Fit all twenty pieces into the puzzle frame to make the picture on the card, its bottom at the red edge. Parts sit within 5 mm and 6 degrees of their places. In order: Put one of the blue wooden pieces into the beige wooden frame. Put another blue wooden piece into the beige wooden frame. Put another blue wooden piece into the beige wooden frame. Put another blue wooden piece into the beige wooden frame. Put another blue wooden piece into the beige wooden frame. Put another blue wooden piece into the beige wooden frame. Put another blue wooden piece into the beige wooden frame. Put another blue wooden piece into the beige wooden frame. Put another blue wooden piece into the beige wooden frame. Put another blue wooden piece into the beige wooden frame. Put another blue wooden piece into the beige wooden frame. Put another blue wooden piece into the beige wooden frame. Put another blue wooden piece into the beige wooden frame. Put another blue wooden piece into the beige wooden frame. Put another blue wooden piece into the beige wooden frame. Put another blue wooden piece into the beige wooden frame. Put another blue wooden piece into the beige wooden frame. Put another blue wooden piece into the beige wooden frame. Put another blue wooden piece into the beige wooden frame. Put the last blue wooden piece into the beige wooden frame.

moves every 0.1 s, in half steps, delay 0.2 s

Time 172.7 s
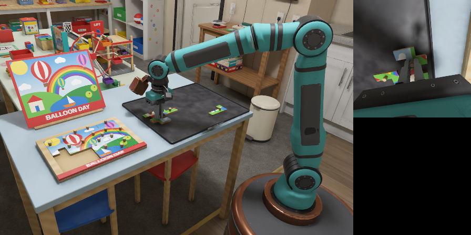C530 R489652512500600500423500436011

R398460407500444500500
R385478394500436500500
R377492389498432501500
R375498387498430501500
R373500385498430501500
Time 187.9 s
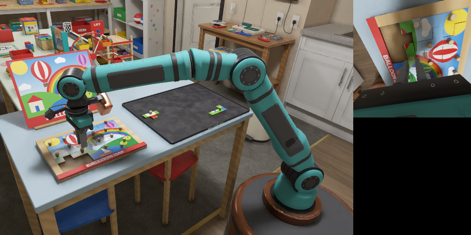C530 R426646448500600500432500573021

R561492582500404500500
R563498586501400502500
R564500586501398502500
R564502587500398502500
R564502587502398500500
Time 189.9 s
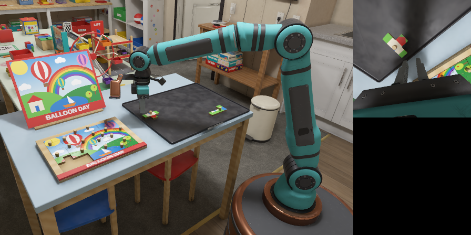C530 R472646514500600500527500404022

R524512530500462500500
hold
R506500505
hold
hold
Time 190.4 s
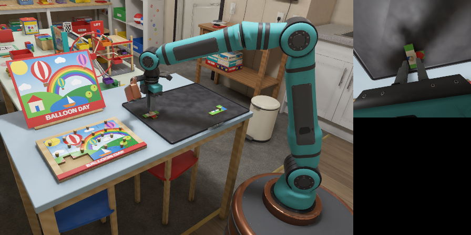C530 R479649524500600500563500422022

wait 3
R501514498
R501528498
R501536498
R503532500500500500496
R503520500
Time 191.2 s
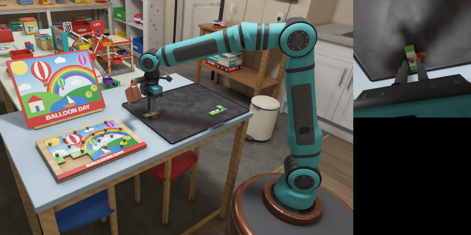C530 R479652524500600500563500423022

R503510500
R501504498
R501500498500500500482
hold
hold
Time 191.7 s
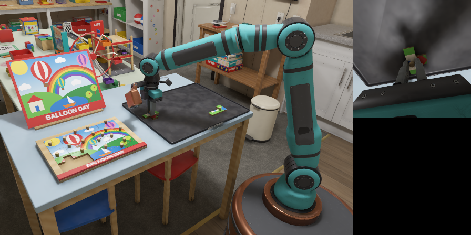C530 R479656524500600500563500423011

hold
R501496498
R503482500
R501466498
R498444490500508500500
R491432480500518500500
R476434457500542500500
R460442434502562501500
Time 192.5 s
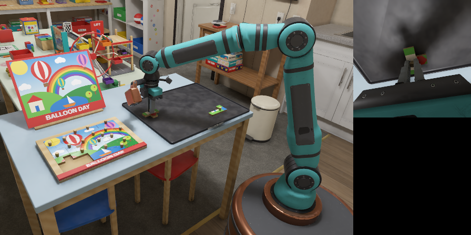C530 R479652524500600500563500422011

R447462415500582500500
R438478401500592500500
R437490398500598500500
R435496395500600500500
R435496395500602502500
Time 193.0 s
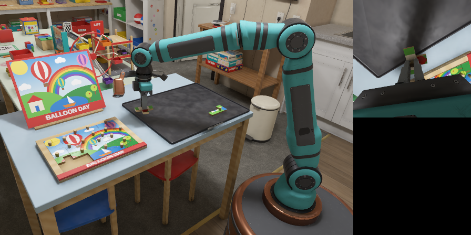C530 R471642512500600500527500404011

R435498397500602502500
R434500397500602502500
R433498395501602502500
R434500394500602500500
R436498394500602500500
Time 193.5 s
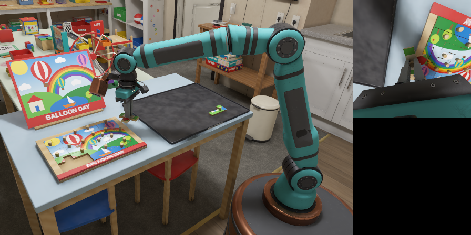C530 R458642491500600500459500409011

R435498395500602500500
R434498396499600501500
R435498396499600502500
R435498395499600502500
R435498395500602500500
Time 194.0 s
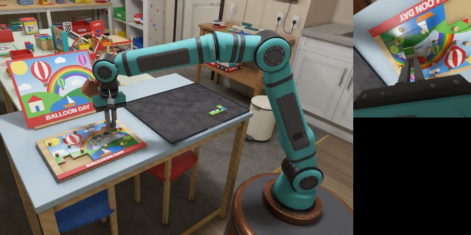C530 R445643471500600500410500457011

R435498395500602500500
R434500395500602500500
R435498396500600500500
R438498400500598500500
R444500408498590501500
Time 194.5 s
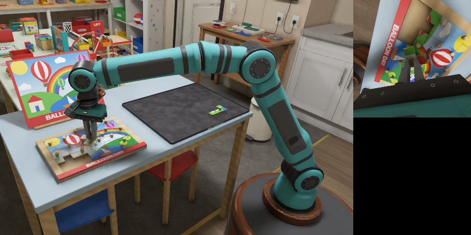C530 R431643451500600500403500524011

R454510427498572501500
R470522450498550501500
R484534471
R494540486500512500500
R498534496
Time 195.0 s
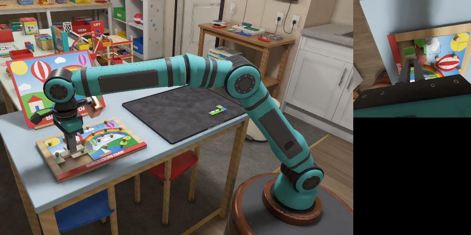C530 R420644434500600500431500573011

R501524498
R503512500
R503504500
hold
hold
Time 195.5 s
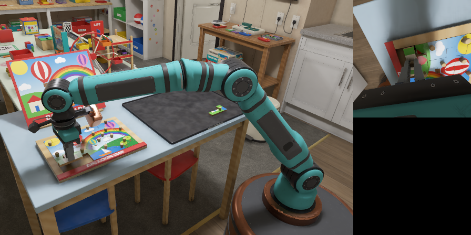C530 R419651432500600500435500576011

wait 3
R503500500
R503502500
R503506500
R503508500
R502508501
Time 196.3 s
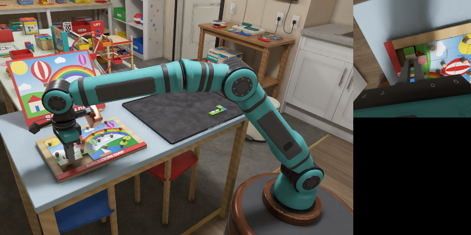C530 R419652432500600500435500576011

R499508502500502500500
R499506502
R499506502
R500504500500502500500
hold
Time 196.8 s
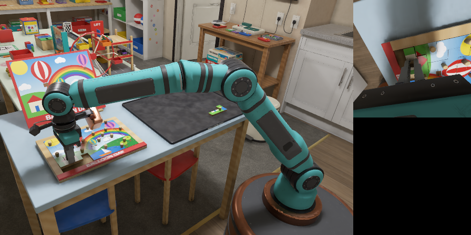C530 R419654433500600500436500577011

hold
hold
R501498498500500500510
R503498500500500500507
hold
hold
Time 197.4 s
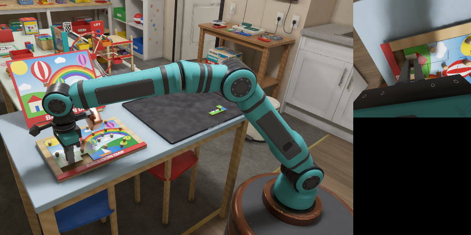C530 R419654433500600500437500577017

R501484498
R501464498
R509446502502498501500
R521436512502494501500
R547442531500486500504
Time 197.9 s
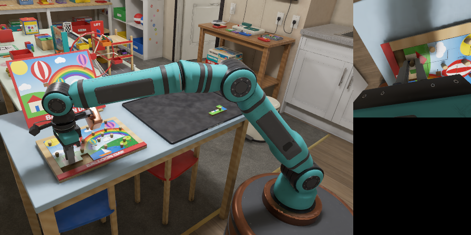C530 R419653433500600500437500577018

R577452557500476500500
R609468582500466500500
R632480599500460500500
R644492608500456500500
R650498611500454500500
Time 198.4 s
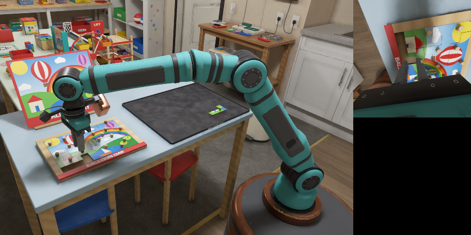C530 R428643440500600500429500570022

R650502612500454500500
R650502611500454500500
R649502612502454499500
R651502611502454499500
R651502611502454499500
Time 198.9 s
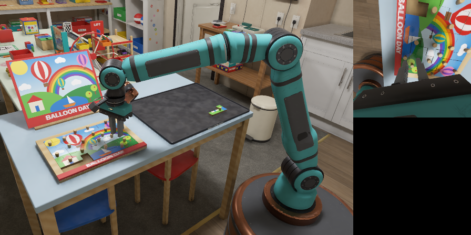C530 R457643462500600499411500545022

R650502612502452499500
R650502611502452499500
R649502613502452500500
R650502612502454500500
R649502613502454500500
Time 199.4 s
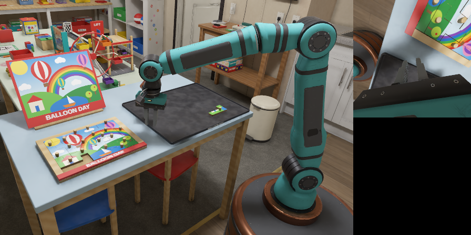C530 R486644484500600500401500514022

R650502612502454500500
R649502611502454500500
R650502612500454500500
R650502612500454500500
R649500613500454498500
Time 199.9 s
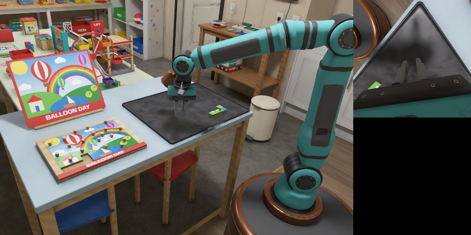C530 R515645507500600500402500482022

R649498613503454499500
R647502609503454499500
R641510606503456499500
R620516589503462499500
R588518567503472499500
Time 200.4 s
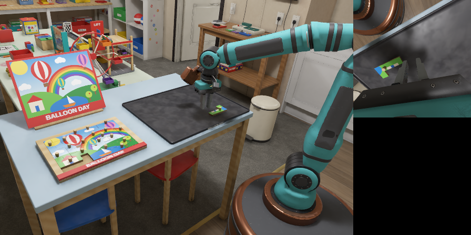C530 R544646529500600499412499452022

R556514542
R527506521501492498500
R511502509
hold
hold
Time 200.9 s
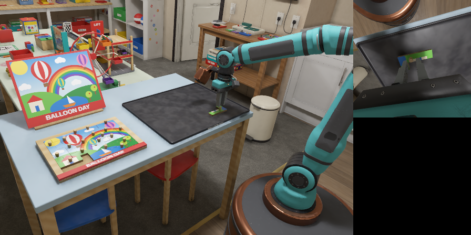C530 R561649542500600500422500437022

hold
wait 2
R501514498
R501528498
R501536498
R501530498500500500496
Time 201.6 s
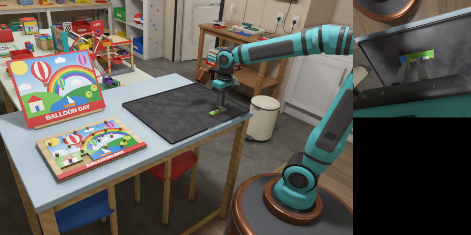C530 R561650542500600500423500436022

R501520498
R501512498
hold
R501500498502500501482
hold
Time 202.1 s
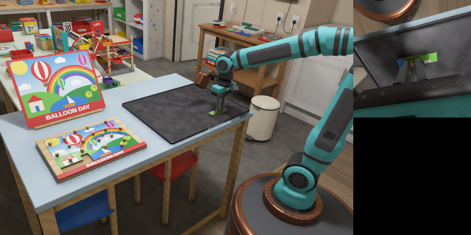C530 R561656542500600500423500436018

R501498498
hold
R500496500
R500482500
R500466497
R490446490
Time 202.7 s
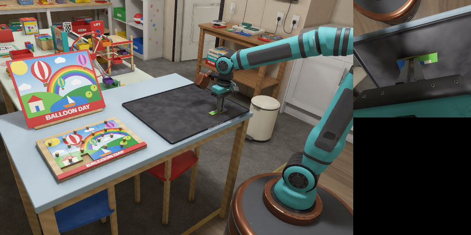C530 R561656542500600500423500436011

R478434477
R446434453
R415442427
R388462407
R372480394
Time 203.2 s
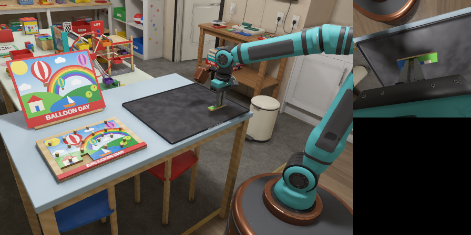C530 R558647539500600501423500437011

R366492386497500500500
R363498383
R363500381
R362500381
R362500381
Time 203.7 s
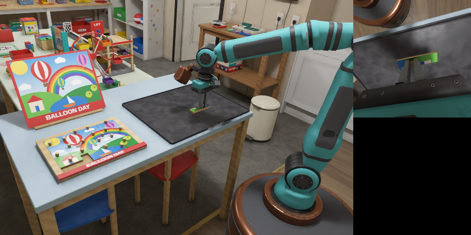C530 R534642520501600501423501436011

R362500384
R362500384
R362500384
R364500382
R364500382
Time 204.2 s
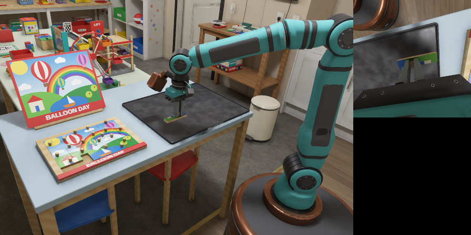C530 R507642497501600501423501436011

R362500384
R361500383
R361500383
R362500384
R362500384
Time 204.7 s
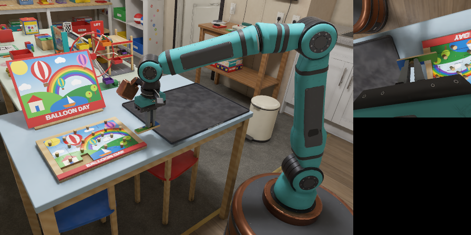C530 R480642475500600500423501436011

R362500384
R364500382
R365500384
R371500389
R379502398
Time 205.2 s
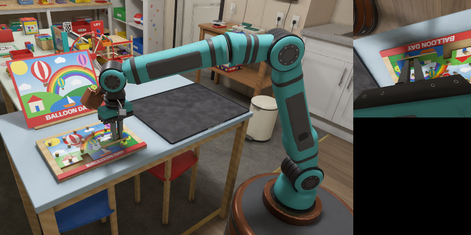C530 R452643452501600500423501436011

R406512420
R435524444
R467534470
R487538487
R498534496
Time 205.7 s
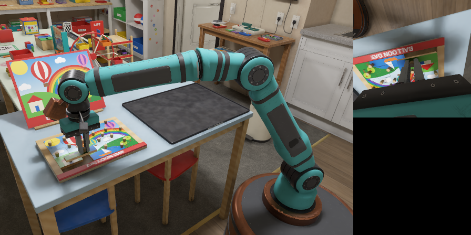C530 R430645433501600500423501436011

R501524498
R501512498
hold
hold
hold
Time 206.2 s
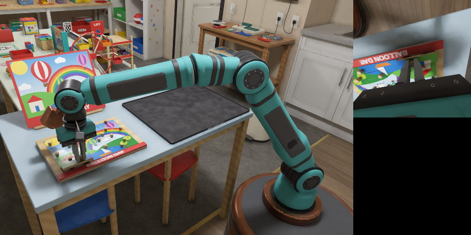C530 R428651432500600500423500436011

hold
R503500500
R503502500
R503506500
R501508498
R501510498
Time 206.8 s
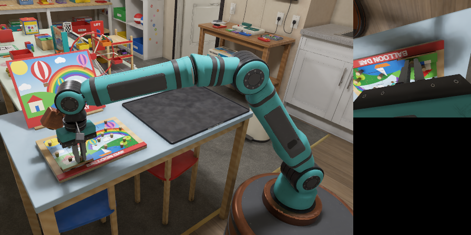C530 R428652432500600500423500436011

R501510498
R501508498
R503506500
hold
hold
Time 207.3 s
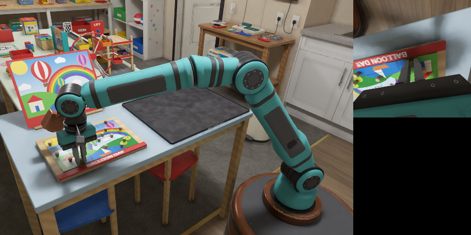C530 R428654432500600500423500436011

hold
R501498498500500500510
R501498498500500500507
hold
hold
R503494500
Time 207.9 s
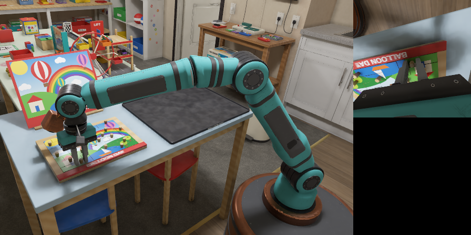C530 R428655432500600500423500436018

R503476500
R503454500
R503428505
R509416515500500500540
R515418535500500500540
R521422553500500500540
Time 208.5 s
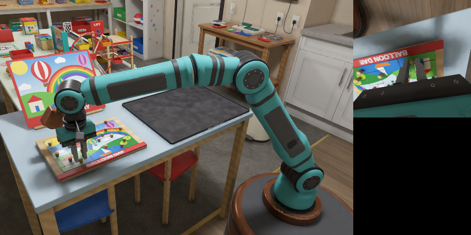C530 R428650432500600500423500436018

R524412569500500500540
R525396570500500500540
R523396557502500501529
R517414542
R511448522
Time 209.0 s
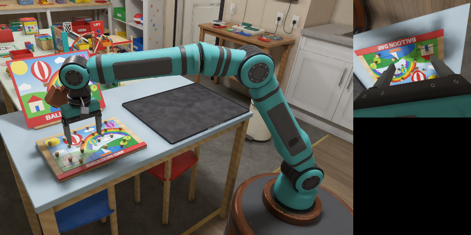C530 R431633442500600499423500436099

hold
hold
hold
hold
hold
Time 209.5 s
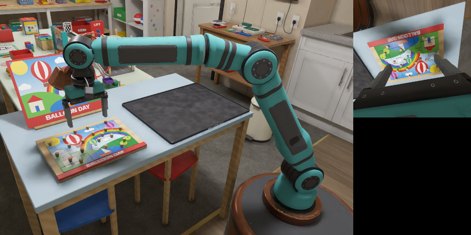C530 R433622447500600500423500437110

hold
hold
hold
hold
hold
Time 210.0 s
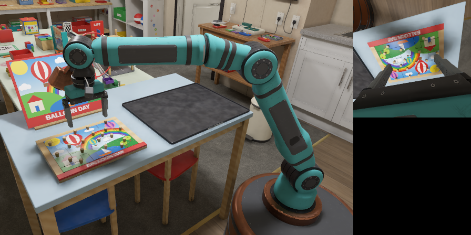C530 R433622448500600500423500437110

hold
hold
hold
hold
hold
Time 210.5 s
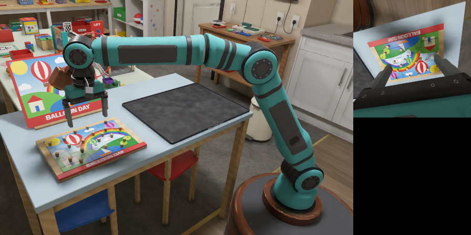C530 R433622448500600500423500437110

done
